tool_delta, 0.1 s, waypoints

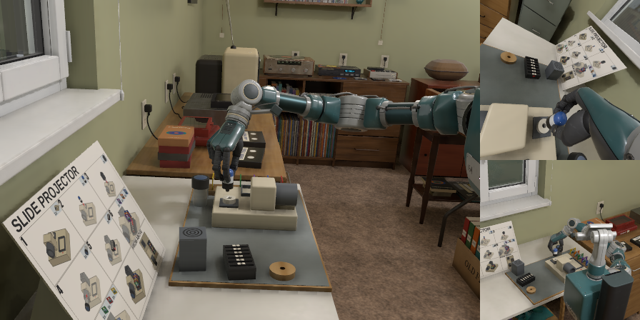R -12 416 1162, 1 100 -2, -51 -1 -86, 19, tips 15 29 124, 24 63 125, 6 64 125, -10 43 56, -22 41 51. Camera 555, 1 31 95, 100 -4 0

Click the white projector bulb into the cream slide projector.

R499501505500499499486t502529488i497484494m499485493r500499500l500500500
